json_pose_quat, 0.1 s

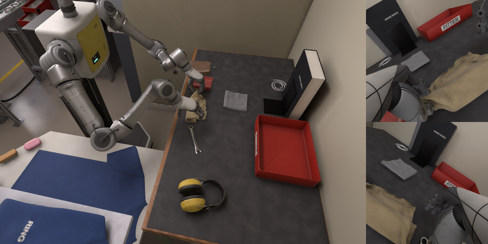R 657 -192 998, 3 10 -100, 100 7 3, 89, tips 10 -2 134, 25 103 136, 6 103 136, -11 104 132. L 657 26 951, 2 -12 -99, -100 8 -3, 0, tips 18 -47 131, 24 -63 135, 6 -62 134, -11 -59 131. Base. Camera 761 -887 1820, -12 61 -78, 98 19 -1
{"right": {"position": [0.657, -0.192, 0.998], "rotation": [0.023, -0.680, -0.732, -0.044], "gripper": 0.089, "thumb": [0.010, -0.002, 0.134], "index": [0.025, 0.103, 0.136], "middle": [0.006, 0.103, 0.136], "ring": [-0.011, 0.104, 0.132]}, "left": {"position": [0.657, 0.026, 0.951], "rotation": [0.036, 0.677, -0.734, 0.052], "gripper": 0.000, "thumb": [0.018, -0.047, 0.131], "index": [0.024, -0.063, 0.135], "middle": [0.006, -0.062, 0.134], "ring": [-0.011, -0.059, 0.131]}, "base": [0.000, 0.000, 0.000]}

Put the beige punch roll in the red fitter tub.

{"right": {"middle": [0.006, 0.104, 0.136]}, "left": {"position": [0.657, 0.030, 0.954], "rotation": [0.039, 0.676, -0.734, 0.053], "thumb": [0.019, -0.063, 0.124], "index": [0.022, -0.049, 0.130], "middle": [0.006, -0.057, 0.132], "ring": [-0.011, -0.058, 0.131]}}
